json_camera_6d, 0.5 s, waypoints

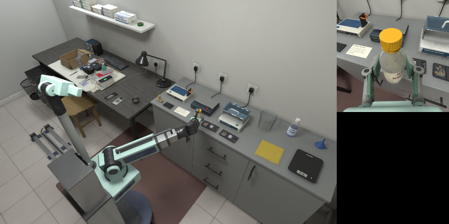R 228 36 1590, 35 -31 88, 93 22 -29, 50. Base. Camera 2153, -4 -72 -69
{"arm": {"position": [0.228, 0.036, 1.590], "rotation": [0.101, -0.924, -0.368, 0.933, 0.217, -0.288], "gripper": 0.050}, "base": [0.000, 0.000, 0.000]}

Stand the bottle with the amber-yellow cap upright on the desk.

{"arm": {"position": [0.229, 0.035, 1.590], "rotation": [0.102, -0.924, -0.368, 0.933, 0.217, -0.288], "gripper": 0.044}, "base": [-0.001, 0.080, 0.000]}
